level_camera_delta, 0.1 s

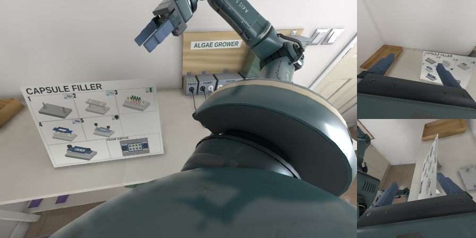R -87 83 352, -72 54 -43, -44 12 89, 102. L -413 -36 4, -39 35 85, 91 26 31, 110. Base. Head -54 46. Camera 1324, 0 72 69, 100 0 0

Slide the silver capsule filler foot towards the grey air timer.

R483513540501512495493 L500500500 B500500500
